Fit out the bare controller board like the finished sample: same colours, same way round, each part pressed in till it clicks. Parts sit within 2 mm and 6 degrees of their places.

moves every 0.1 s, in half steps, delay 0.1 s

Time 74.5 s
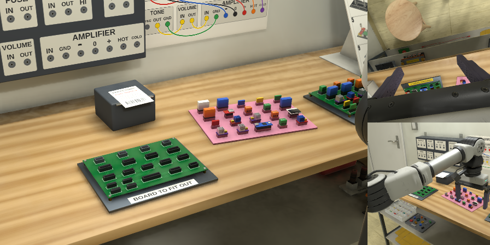C528 R637601502500600500412500452110e653559414

hold
B504498503
B515495512
B529490524
B542486535
B551482542
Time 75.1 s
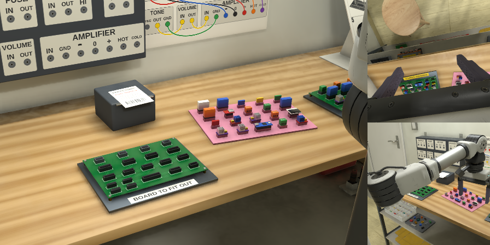C528 R624601515500600500416500446110e646559429

B555481545
B555481546
B551483543
B543486536
B531490525
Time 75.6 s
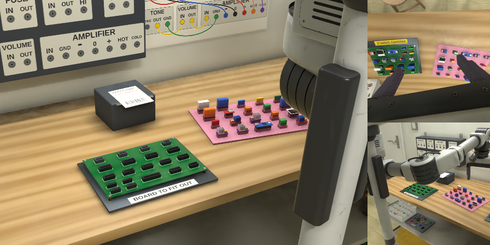C528 R589601546500600500425500434110e624559464

B517494514
hold
hold
hold
hold
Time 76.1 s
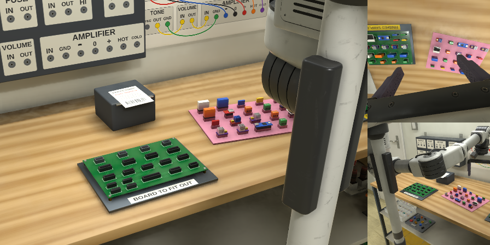C528 R583601550500600500427500432110e620559469

hold
hold
hold
R481512497500488500460e498488499
R463526493500476500460e495486504
R445542488500466500460e495502509
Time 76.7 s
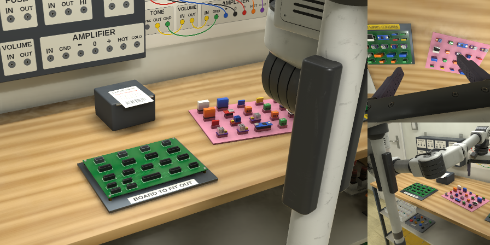C528 R582602550500600500429500429110e620558469

R434554486500458500500
R425564486500452500460
R421568486500448500460
R417572484500446500460
R418570482500446500461
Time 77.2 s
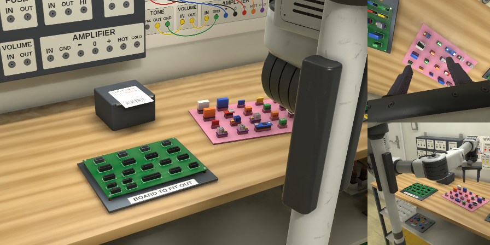C528 R564617546500600500462500407063e618563474

R418570482499446502500
R419570485499448502500
R427564487500450500500
R438558488500454500500
R451546489500464500500
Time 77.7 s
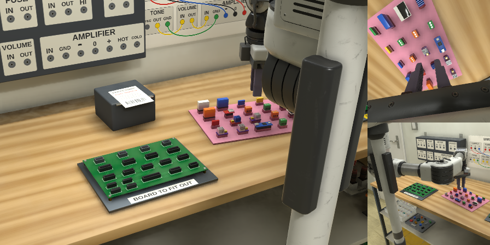C528 R543635542500600500511500401024e611572483

R462536490500472500500
R475524495500484500500
R488516498
R494508499
hold
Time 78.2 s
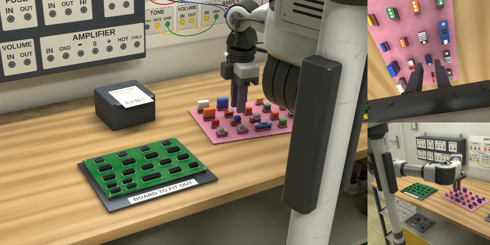C528 R534645540500600500532499405024e607576487

hold
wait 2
R502510501502500501500
R502522501
R500528500
R500526500
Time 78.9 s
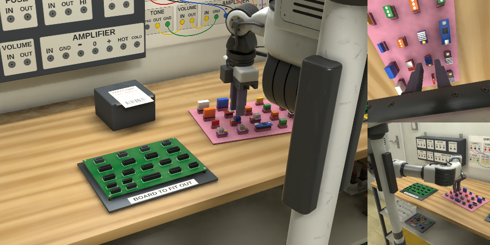C528 R534648540500600500532500405024e607578487

R500518500
R500512500
R500508500
hold
R500502500
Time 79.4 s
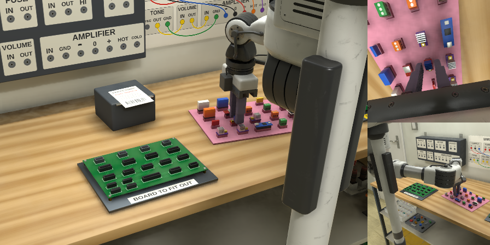C528 R533651540500600500532500405024e607580487

R500502500500500500476
hold
hold
hold
hold
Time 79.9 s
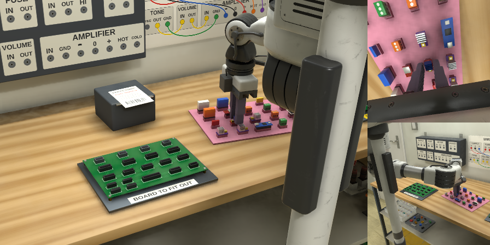C528 R533652540500600500532500405014e607580487

hold
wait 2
R500490500
R500482500
R496472495
R486466488500496500500
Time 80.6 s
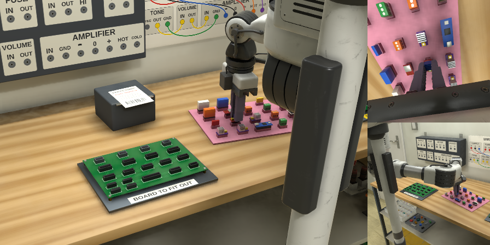C528 R533649540500600500532500405013e607578487

R472466476500480500500e498488503
R460472462500462500500e494496506
R451480452500442500500e490494510
R445484447497428501500
R443488446498418499500
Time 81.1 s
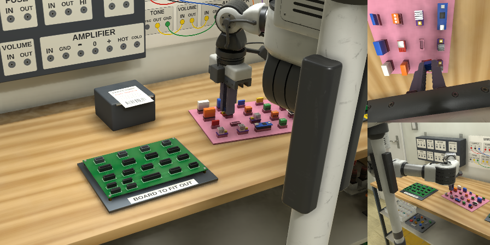C528 R524642530500600501561501421013e604575490

R443490446500412500500
R444492444500408500500
R442494443498408499500
R441496445498408499500
R441496445499408502500
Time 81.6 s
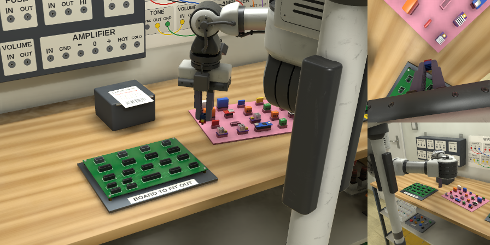C528 R509639515500600500600500492013e596572496

R442496443499410502500e459500528
R442496443500410500500e451504530
R441498445500408500500
R443500446500408500500
R443500446500408500500
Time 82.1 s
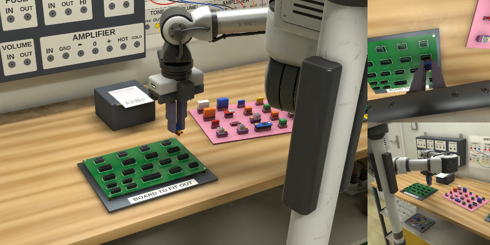C528 R495639501500600500577500564013e585572503

R441500445498408499500
R442504443498410499500
R444508444499410502500
R449510451499414502500
R455514457500422500500e439512514
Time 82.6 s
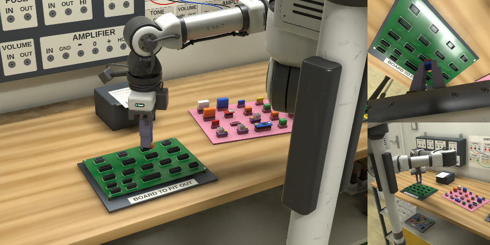C528 R478640485500600500495500600013e563571510

R467518468500436500500
R478522478500450500500
R490518490499472502500
R496514495
R500508500500500500500
